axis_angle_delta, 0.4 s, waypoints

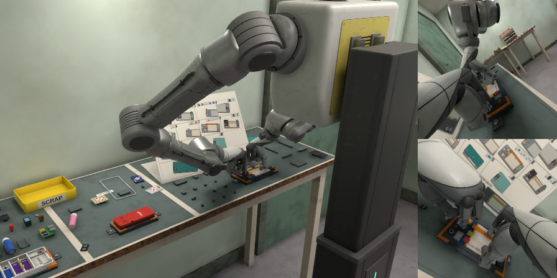R 398 -167 25, -16 1 -99, 99 -4 -16, 14, tips 16 29 122, 18 72 124, 7 47 80, -11 43 71. L 405 -95 25, -2 -44 -90, 3 90 -44, 0, tips 22 -48 87, 18 -54 135, 7 -47 80, -11 -44 71. Base. Camera -517 901 697, 69 -62 -37, -66 -75 2

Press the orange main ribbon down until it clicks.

right position: 0.0 -0.1 -0.8; rotation: 0.29 0.95 -0.10 0.1; gripper: 1.4; thumb: 0.0 0.0 0.0; index: -0.1 0.0 0.0; middle: 0.0 0.0 0.0; ring: 0.0 0.0 0.0
left position: 0.0 0.1 -1.3; rotation: 0.98 -0.04 0.19 1.0; thumb: 0.0 0.0 0.1; index: 0.1 0.8 -0.3; middle: 0.0 0.0 0.0; ring: 0.0 0.1 0.0
base: 0.0 0.0 0.0
